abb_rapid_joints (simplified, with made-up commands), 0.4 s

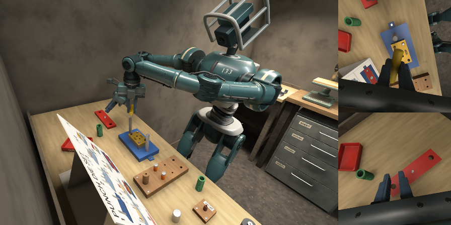R joints 75 65 -87 115 -139 76 84, 513 -340 100, 56 -27 -79, -44 -90 0, 18. L joints 96 -16 -88 49 -86 94 -59, 485 -137 191, 0 0 -100, -83 56 0, 16. Torso joints 427. Base. Camera 832 463 594, -60 -62 -50, -76 64 11
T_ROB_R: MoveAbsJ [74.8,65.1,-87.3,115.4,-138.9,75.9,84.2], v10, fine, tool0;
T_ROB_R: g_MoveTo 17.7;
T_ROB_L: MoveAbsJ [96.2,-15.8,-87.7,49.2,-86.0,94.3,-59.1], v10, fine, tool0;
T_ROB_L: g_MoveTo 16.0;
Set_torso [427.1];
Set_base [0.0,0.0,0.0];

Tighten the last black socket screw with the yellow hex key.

T_ROB_R: MoveAbsJ [74.8,65.1,-87.3,115.3,-138.8,75.9,84.1], v10, fine, tool0;
T_ROB_L: MoveAbsJ [95.8,-15.5,-87.1,49.5,-86.7,94.0,-110.0], v10, fine, tool0;
T_ROB_L: g_MoveTo 0.4;
